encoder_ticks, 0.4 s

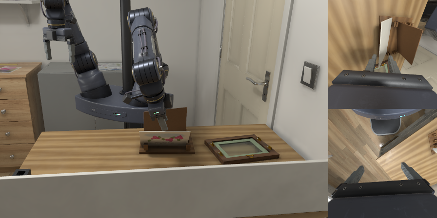R joints -28 13 9 92 -18 88 40, 369 -78 308, 0 0 -100, 0 100 0, 110. L joints -7 44 -45 69 -4 89 85, 442 421 144, -45 7 -89, -83 -39 39, 34. Torso joints 523. Base. Camera 1299 786 547, -86 -37 -35, -40 92 2
1725,2200,2151,3093,1844,3045,2505,110,1968,2547,1534,2834,1998,3064,3017,34,523,0,0,2048

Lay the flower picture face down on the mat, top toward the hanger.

1725,2201,2151,3093,1844,3045,2505,110,1972,2552,1536,2838,1999,3061,3014,34,523,0,0,2048
